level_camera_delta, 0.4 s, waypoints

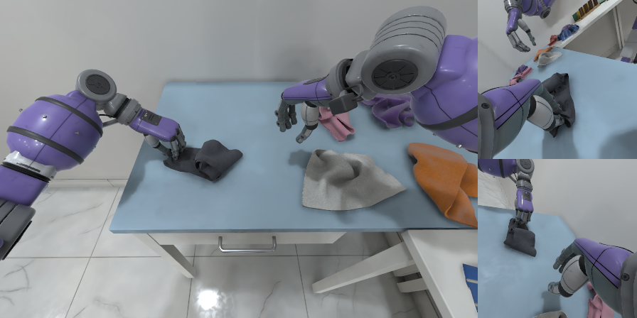R 115 301 314, 1 100 0, -58 1 81, 28, tips 15 25 124, 21 69 125, 4 69 125, -13 69 121. L -179 427 351, 11 99 -1, -99 11 8, 0, tips 15 -39 124, 21 -52 126, 4 -49 124, -13 -47 122. Base. Head 0 52. Camera 1264, 0 78 62, 100 0 0

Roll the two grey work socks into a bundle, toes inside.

R500500500500500500499t500499500i500500500m500500500r500500500 L501497499500500504500t504468484i498520490m501508495r500500500 E500500
